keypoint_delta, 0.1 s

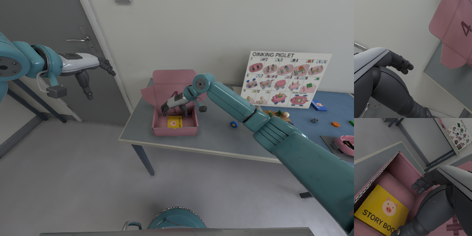R -9 441 396, -2 99 13, -100 -3 6, 88, tips 14 -4 124, 21 99 125, 4 99 125. L -260 234 351, -9 94 34, -44 27 -86, 96, tips 15 11 124, 21 -103 125, 4 -105 125. Base. Camera 1284, 0 76 65, 100 0 0

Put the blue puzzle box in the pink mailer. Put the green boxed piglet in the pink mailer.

R524455494500502492494494524t501498500i500502500m500503500 L523463523517504506464483518t500501500i500498500m500499500 B500500500
